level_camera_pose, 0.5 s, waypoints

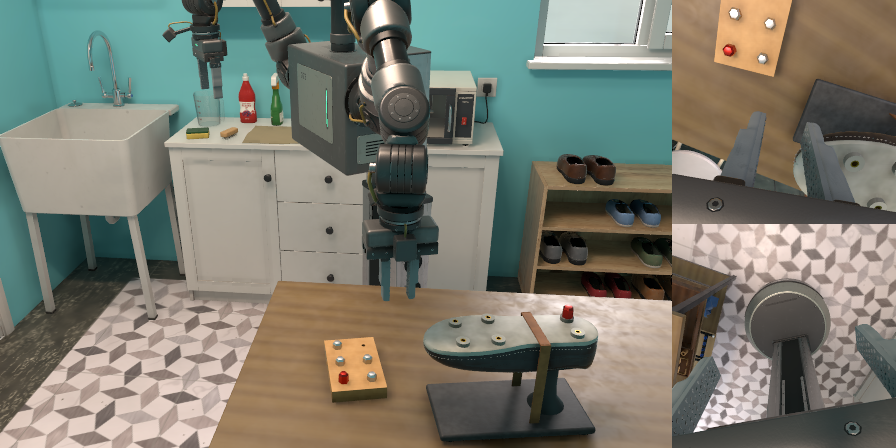R -312 328 1517, 0 100 0, -44 0 90, 110. L 93 514 856, 0 100 1, 99 0 13, 30. Camera 726, -1 42 91, 100 1 0
R422582629500600500456500590110 L523629464500600501599500513030

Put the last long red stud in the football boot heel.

L501648466500600501534499594030
